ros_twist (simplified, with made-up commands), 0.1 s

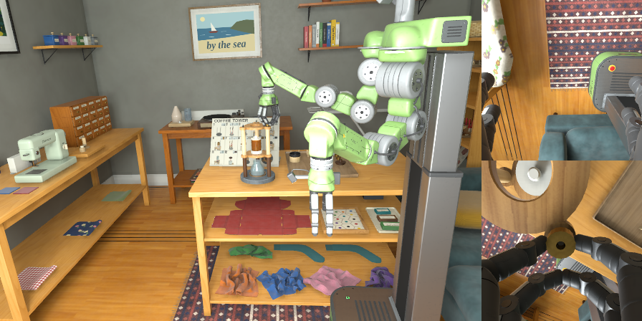R 519 -356 312, -1 0 -100, -80 -60 0, 20, tips 18 -19 146, 18 18 146, -18 5 141, -18 -5 140. L 325 475 219, 1 0 -100, 0 -100 0, 126, tips 18 74 147, 18 -74 147, -18 -74 147, -18 74 147. Base. Camera 394 1386 685, 15 -94 -31, -99 -14 -5

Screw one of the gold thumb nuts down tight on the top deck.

right_twist: {linear: {x: 0.044, y: 0.012, z: -0.001}, angular: {x: 0.01, y: 0.01, z: -2.10}}
right_gripper: {position: 0.006}
right_thumb: {thumb_x: 0.000, thumb_y: 0.000, thumb_z: 0.000}
right_index: {index_x: 0.000, index_y: 0.000, index_z: 0.000}
right_middle: {middle_x: 0.000, middle_y: 0.000, middle_z: 0.000}
right_ring: {ring_x: 0.000, ring_y: 0.000, ring_z: 0.000}
left_twist: {linear: {x: 0.000, y: 0.000, z: 0.000}, angular: {x: 0.00, y: 0.00, z: 0.00}}
left_gripper: {position: 0.126}
left_thumb: {thumb_x: 0.000, thumb_y: 0.000, thumb_z: 0.000}
left_index: {index_x: 0.000, index_y: 0.000, index_z: 0.000}
left_middle: {middle_x: 0.000, middle_y: 0.000, middle_z: 0.000}
left_ring: {ring_x: 0.000, ring_y: 0.000, ring_z: 0.000}
cmd_vel: {linear: {x: 0.000, y: 0.000}, angular: {z: 0.00}}
